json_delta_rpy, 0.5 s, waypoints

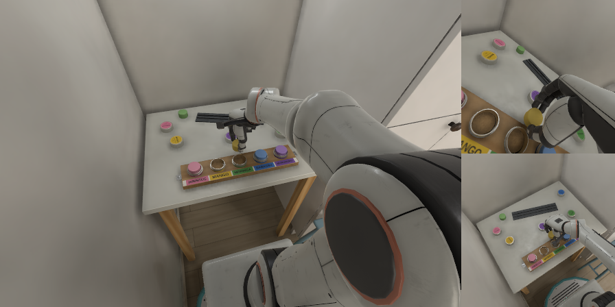R 539 -31 78, 1 0 -100, 100 -1 1, 39, tips 21 36 176, 34 96 178, 9 96 178, -14 61 79, -31 60 72. Camera 17 136 622, 65 -17 -74, -25 -97 0

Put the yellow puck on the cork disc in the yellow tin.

{"arm": {"position": {"x": -49.4, "y": 89.7, "z": 0.2}, "rotation": {"roll": 0.7, "pitch": 0.4, "yaw": 0.3}, "grip": 0.18, "thumb": {"thumb_x": 0.2, "thumb_y": 6.1, "thumb_z": -1.2}, "index": {"index_x": -0.5, "index_y": -3.6, "index_z": -0.8}, "middle": {"middle_x": -0.1, "middle_y": -2.4, "middle_z": -0.8}, "ring": {"ring_x": -0.2, "ring_y": 0.4, "ring_z": -0.3}, "little": {"little_x": 0.7, "little_y": -0.6, "little_z": 0.7}}}
